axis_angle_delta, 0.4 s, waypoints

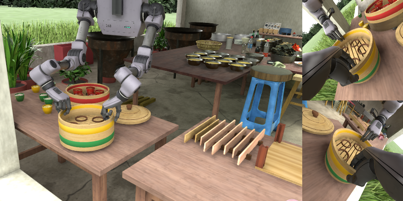R 556 -135 138, 0 1 -100, 0 100 1, 20, tips 15 29 124, 22 63 125, 5 64 125, -11 40 67, -27 38 60. L 555 132 138, 0 0 -100, 0 100 0, 21, tips 15 -29 124, 22 -65 125, 5 -64 125, -11 -40 66, -27 -38 59. Base. Camera 1736 571 711, -92 -19 -35, -22 97 5

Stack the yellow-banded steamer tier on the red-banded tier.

right position: 0.0 0.0 -1.0; rotation: -0.21 -0.97 -0.09 0.2; gripper: 0.7; thumb: 0.0 0.6 0.0; index: 0.0 -0.8 0.0; middle: 0.0 -0.7 0.0; ring: 0.0 0.0 0.0; little: 0.0 -0.1 -0.1
left position: 0.0 0.0 -1.1; rotation: 0.10 -0.95 0.30 0.1; gripper: 0.9; thumb: 0.0 -0.5 0.0; index: 0.0 0.7 0.0; middle: 0.0 0.8 0.0; ring: 0.0 0.0 -0.1; little: 0.0 0.0 0.0
base: 0.0 0.0 0.0
